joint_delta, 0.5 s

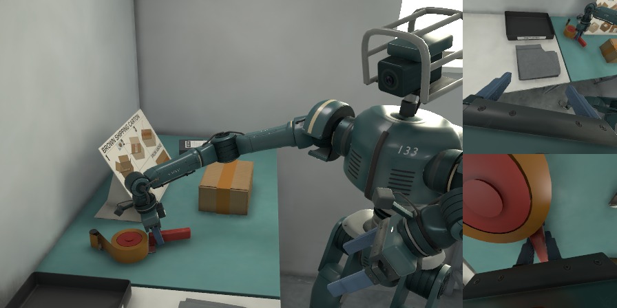R joints 60 52 -64 47 -100 95 19, 471 -497 25, -25 11 -96, -45 -89 1, 22. L joints 87 52 -61 93 -71 75 -26, 531 168 363, 28 -66 -70, -93 -38 -1, 110. Torso joints 452. Base. Camera 1063 446 816, -63 -66 -41, -74 67 3

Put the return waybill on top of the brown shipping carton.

R501497500494500502497527
